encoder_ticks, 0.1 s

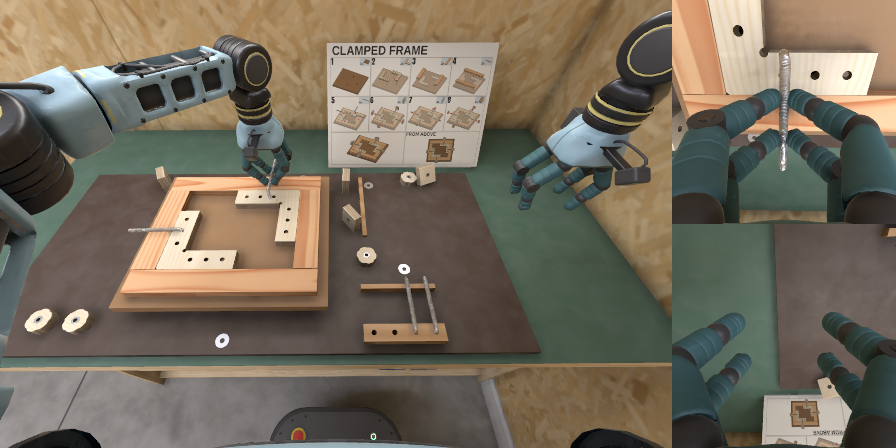R joints 119 70 -107 104 102 -97 -57, 448 -343 196, 0 0 -100, 0 100 0, 57, tips 19 -36 131, 19 36 131, -19 36 131, -19 -36 131. L joints 101 22 -106 64 106 -84 -51, 581 139 122, -1 -2 -100, 0 100 -2, 2, tips 19 9 130, 19 -9 131, -19 -10 130, -19 9 130. Torso joints 685. Base. Head 0 52. Camera 130 -1 528, 61 0 -79, 0 -100 0
3401,2849,828,3235,3205,943,1403,57,19,-36,131,19,36,131,-19,36,131,-19,-36,131,3202,2302,840,2780,3250,1092,1473,2,19,9,130,19,-9,131,-19,-10,130,-19,9,130,685,0,0,2048,2048,2639

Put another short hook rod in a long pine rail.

3401,2850,828,3236,3206,942,1403,57,19,-37,131,19,37,131,-19,36,131,-19,-36,131,3177,2278,843,2668,3240,1086,1391,0,19,0,126,19,7,122,-19,4,124,-19,-6,123,685,0,0,2048,2049,2640
